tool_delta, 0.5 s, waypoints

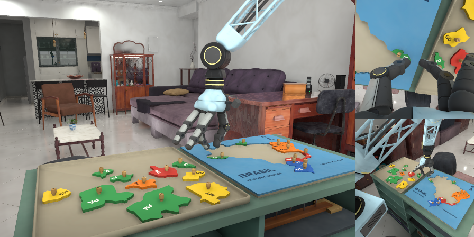R 109 251 889, -4 100 -4, -79 -6 -61, 21, tips 0 -24 176, 30 123 159, 0 21 178, -30 124 157. Base. Camera 326, 0 19 98, 100 1 0

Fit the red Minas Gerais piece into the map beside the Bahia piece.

R494570504500496566501t500500500i500503497m500500500r500500500 B500500500
